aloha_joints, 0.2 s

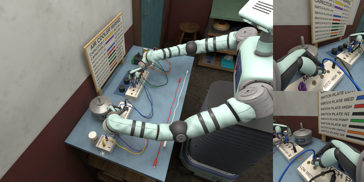R joints 73 20 -47 56 91 -45 42, 658 78 847, -20 69 -70, 96 27 0, 2, tips 13 28 105, 14 47 106, 5 38 55. L joints 58 34 9 46 104 -97 16, 658 285 846, -20 -69 -69, -96 28 0, 2, tips 14 -27 106, 14 -46 106, 5 -37 55. Torso joints 180. Base. Camera 362 752 1581, 25 -63 -74, -93 -36 -2
[1.005, 0.601, 0.162, 0.802, 1.822, -1.689, 0.279, 0.03, 0.014, -0.027, 0.106, 0.014, -0.046, 0.106, 0.005, -0.037, 0.055, 1.278, 0.353, -0.827, 0.981, 1.594, -0.790, 0.738, 0.02, 0.013, 0.028, 0.105, 0.014, 0.047, 0.106, 0.005, 0.038, 0.055, 0.180, 0.000, 0.000, 0.000]

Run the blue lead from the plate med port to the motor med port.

[0.999, 0.593, 0.156, 0.799, 1.804, -1.674, 0.263, 0.00, 0.015, -0.041, 0.102, 0.015, -0.038, 0.103, 0.005, -0.037, 0.055, 1.270, 0.349, -0.831, 0.975, 1.587, -0.785, 0.728, 0.01, 0.014, 0.040, 0.101, 0.014, 0.039, 0.104, 0.006, 0.038, 0.055, 0.180, 0.000, 0.000, 0.000]
